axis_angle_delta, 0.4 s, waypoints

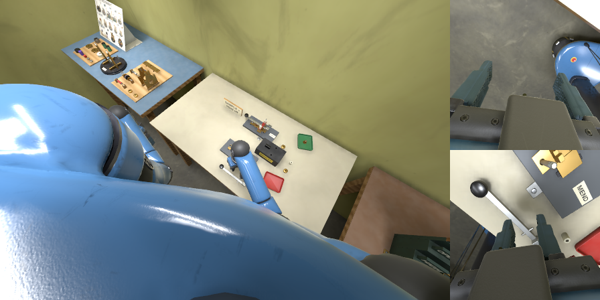R 360 67 78, 0 0 -100, 69 -72 0, 35. L 300 596 123, 0 0 -100, 0 -100 0, 94. Base. Camera 87 23 855, 40 16 -90, 38 -93 0

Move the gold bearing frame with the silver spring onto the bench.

right position: 5.9 0.7 3.6; rotation: 0.00 0.00 -1.00 26.3
left position: 0.0 0.0 0.0
base: 0.0 0.0 0.0
